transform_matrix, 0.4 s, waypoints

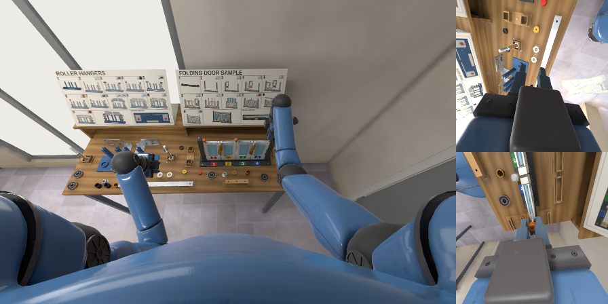R 637 -224 259, 0 0 -100, 100 1 0, 17. L 433 324 294, 39 1 -92, -92 -1 -39, 27. Base. Head 0 58. Camera 99 0 956, 53 0 -85, 0 -100 0
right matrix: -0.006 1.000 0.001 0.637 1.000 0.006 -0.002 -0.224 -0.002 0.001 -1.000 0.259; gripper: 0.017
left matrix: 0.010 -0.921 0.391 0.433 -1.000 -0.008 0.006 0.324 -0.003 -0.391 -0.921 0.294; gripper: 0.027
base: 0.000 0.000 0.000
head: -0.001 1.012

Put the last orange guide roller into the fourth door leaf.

right matrix: -0.006 1.000 0.001 0.638 1.000 0.006 -0.002 -0.225 -0.002 0.001 -1.000 0.250; gripper: 0.000
left matrix: 0.011 -0.925 0.381 0.433 -1.000 -0.008 0.008 0.325 -0.004 -0.381 -0.925 0.294
head: -0.007 1.014
